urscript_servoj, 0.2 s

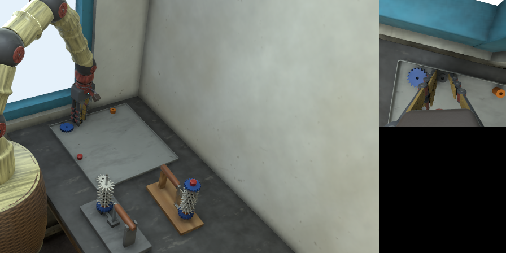R joints -35 31 36 84 8 29 -81, 498 352 26, -4 6 -100, 95 33 -1, 34. Torso joints 290. Base. Camera -174 -1085 1295, 53 58 -62, 81 -56 17
servoj([-0.6098, 0.5345, 0.6253, 1.4625, 0.1475, 0.5119, -1.4219])
rq_move(190)
set_torso([0.290])
set_base([0.000, 0.000, 0.0000])

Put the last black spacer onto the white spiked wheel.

servoj([-0.6122, 0.5363, 0.6276, 1.4626, 0.1390, 0.5020, -1.4129])
rq_move(209)
set_base([0.000, 0.000, -0.0001])
